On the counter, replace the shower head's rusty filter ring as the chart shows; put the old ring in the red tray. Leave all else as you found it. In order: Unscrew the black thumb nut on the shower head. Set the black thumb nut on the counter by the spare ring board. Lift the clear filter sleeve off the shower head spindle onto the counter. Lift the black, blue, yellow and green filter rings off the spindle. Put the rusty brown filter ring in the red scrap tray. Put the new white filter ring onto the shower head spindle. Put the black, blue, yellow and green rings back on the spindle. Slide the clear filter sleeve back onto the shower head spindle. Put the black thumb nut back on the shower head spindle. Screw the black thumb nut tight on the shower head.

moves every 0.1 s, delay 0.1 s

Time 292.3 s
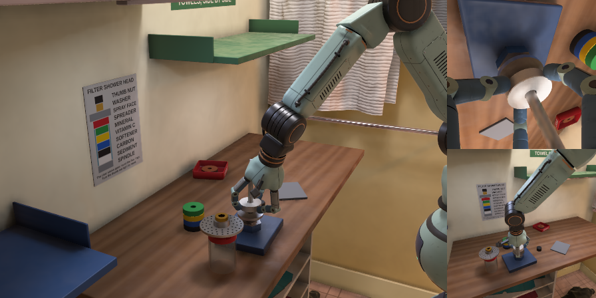C519 R516624503476592530439461569047t500478635i533517647m468517647e592508505

R500508500
R500507501
R500504501
hold
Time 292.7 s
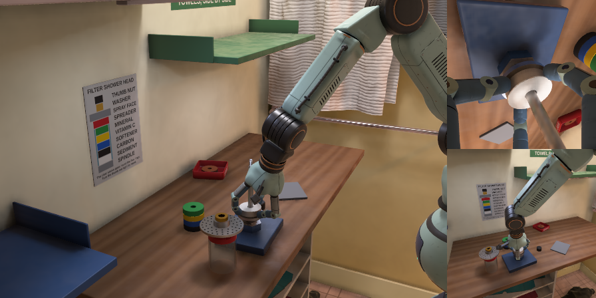C519 R516627503476592531439461569047t500479635i533517647m468517647e591509504

hold
Ri510506501m490506501
Ri512507501m488507501
Ri512507501m488507501
Ri509505499m491505499
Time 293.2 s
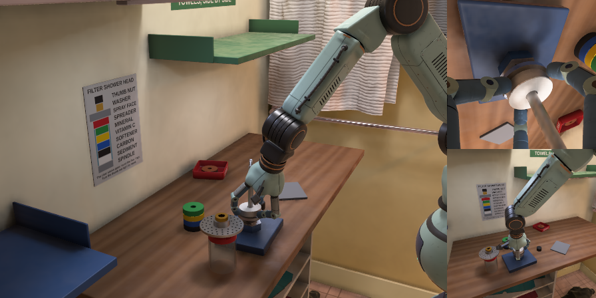C519 R516627503476592530439461569060t500480634i541522648m459522648e591509504

R499501501i503501499m497501499
Ri499499499m501499499
hold
hold
hold
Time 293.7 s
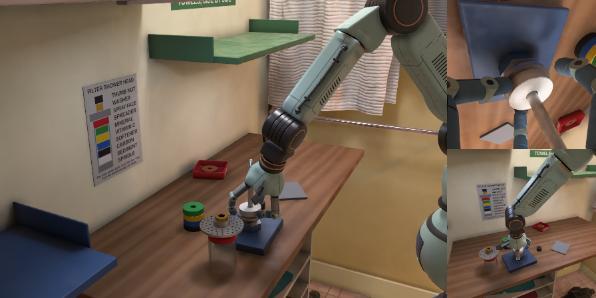C519 R516627503476592530439461569065t500480634i545524647m456523647e591509504

R502497498
R504491496
R505483494
R505476493500501500500i499501500m500501500
